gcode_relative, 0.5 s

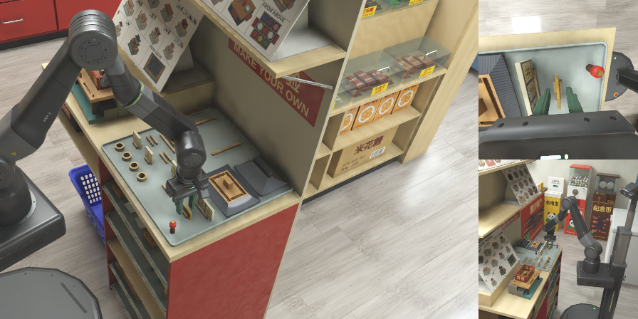R 439 -318 32, 0 0 -100, -99 16 0, 30. Base. Camera -240 -1009 1179, 57 44 -69, 70 -70 12

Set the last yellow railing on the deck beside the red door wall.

G91 G1 X0.0 Y0.0 Z0.0 A0.1 B0.1 C-0.5 S0.4
